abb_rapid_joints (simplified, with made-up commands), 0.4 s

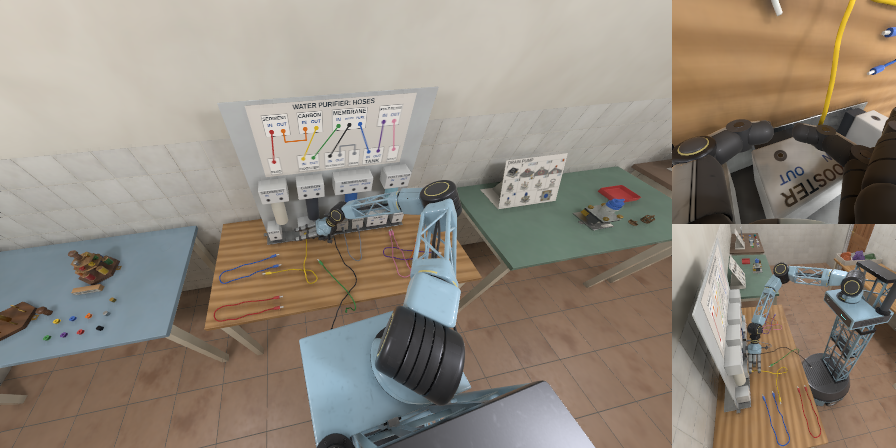R joints 43 91 57 93 -78 29 -45, 777 82 855, 20 45 -87, 5 88 47, 20, tips 0 -24 158, 30 124 157, 0 19 160, -30 121 161. Torso joints 742. Base. Head -16 50. Camera 14 181 1890, 62 -18 -77, -28 -96 0
MoveAbsJ [43.4,91.1,56.9,93.1,-78.0,29.4,-44.5], v10, fine, tool0;
g_MoveTo 20.4;
Set_thumb [0.0,-24.2,158.0];
Set_index [30.3,124.4,157.3];
Set_middle [0.0,19.4,160.3];
Set_ring [-30.3,120.5,160.7];
Set_torso [742.5];
Set_base [0.0,0.0,0.0];
Set_head [-16.0,50.0];

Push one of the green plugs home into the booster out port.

MoveAbsJ [43.8,91.5,57.1,93.6,-77.1,30.1,-46.5], v30, fine, tool0;
g_MoveTo 19.5;
Set_thumb [0.0,-22.0,158.1];
Set_index [30.3,125.5,157.2];
Set_middle [0.0,20.2,160.1];
Set_ring [-30.3,123.2,157.9];
Set_base [-0.1,0.0,0.0];
